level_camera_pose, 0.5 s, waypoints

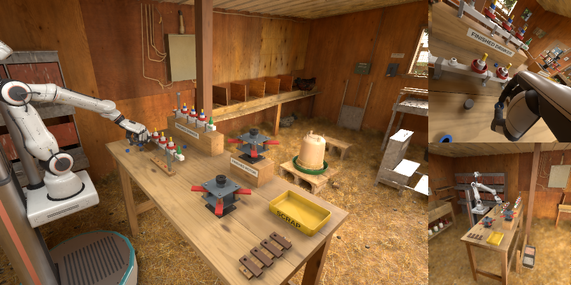R -461 593 1269, 5 100 1, 99 -5 15, 6, tips 24 48 154, 25 86 156, 9 64 89, -15 60 80, -31 60 72. Base. Camera 1522, 0 41 91, 100 0 0
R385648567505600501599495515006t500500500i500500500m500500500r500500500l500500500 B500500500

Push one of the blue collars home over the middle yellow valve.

R417623580503600502579496561000t501514494i502487494l501500500
